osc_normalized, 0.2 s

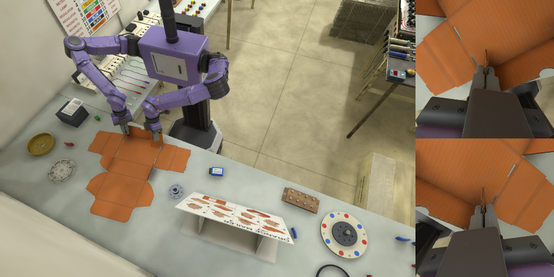R 484 -132 62, 27 3 -96, 72 -67 19, 8. L 467 43 63, 27 2 -96, -57 -80 -18, 7. Base. Camera 967 559 1105, -48 -21 -85, -35 94 -3

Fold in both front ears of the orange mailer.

[-0.003, 0.001, 0.000, -0.009, -0.001, 0.034, 0.83, -0.003, -0.005, -0.006, 0.014, -0.003, -0.034, 0.84, 0.000, 0.000, 0.000]
